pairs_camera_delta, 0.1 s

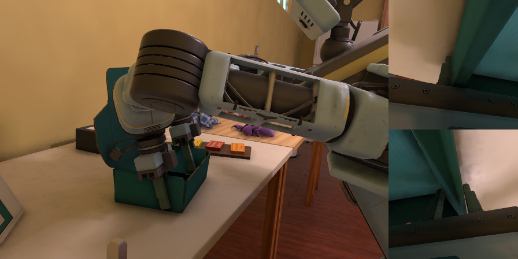R -2 100 1027, 27 96 7, 24 -14 96, 38. L -64 164 812, 23 97 13, 26 -19 95, 9. Base. Camera 1135, 6 -98 -21

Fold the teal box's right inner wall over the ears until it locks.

R: position x=+0 y=+7 z=+7 rotation rx=+2.5 ry=+0.2 rz=-0.6 grip=-6 | L: position x=+3 y=+7 z=+0 rotation rx=-1.2 ry=+0.7 rz=-3.5 grip=-4 | base forward=+0 left=+0 turn_left=+0.0
